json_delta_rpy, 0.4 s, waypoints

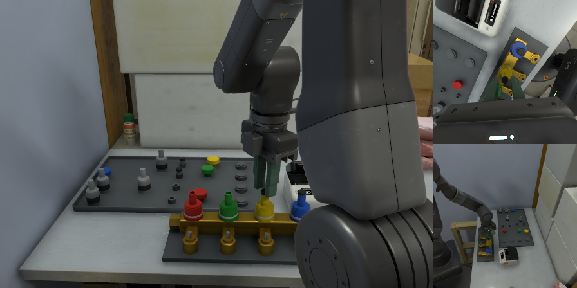R 395 -47 865, 2 1 -100, -98 -18 -2, 26. Base. Camera -186 249 1228, 87 -30 -39, -33 -94 -1

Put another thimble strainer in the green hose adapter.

{"arm": {"position": {"x": 26.8, "y": 8.9, "z": 50.5}, "rotation": {"roll": 0.0, "pitch": -0.1, "yaw": 0.0}}, "base": {"forward": -0.1, "left": 0.0, "turn_left": 0.0}}
